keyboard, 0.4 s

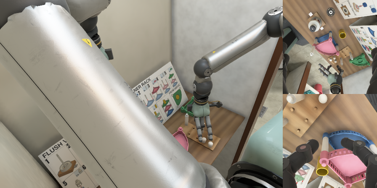R 191 727 600, 0 100 -1, 9 -1 -100, 33, tips 0 -26 145, 23 102 130, 0 25 147, -23 102 130. L -172 380 508, 0 100 -1, -10 1 100, 126, tips 0 76 145, 23 -74 147, 0 -74 147, -23 -74 147. Base. Camera 916, -8 64 76, 99 12 0

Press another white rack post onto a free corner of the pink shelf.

R> d41 f47 w62 q1
